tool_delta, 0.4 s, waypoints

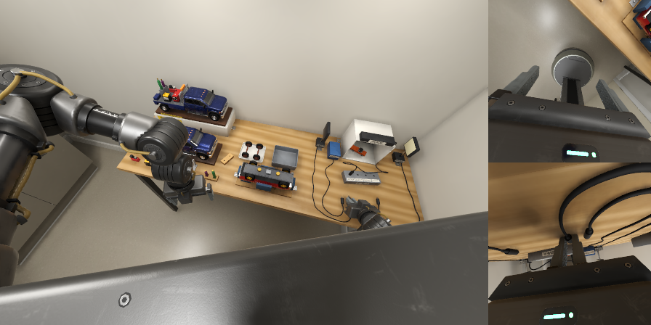R 485 797 298, 10 67 74, -99 0 13, 11. L -171 586 225, 0 100 0, 99 0 14, 110. Base. Camera 812, 0 85 53, 100 0 0

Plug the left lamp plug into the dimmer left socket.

R486499489500500504489 L500500500 B500500500
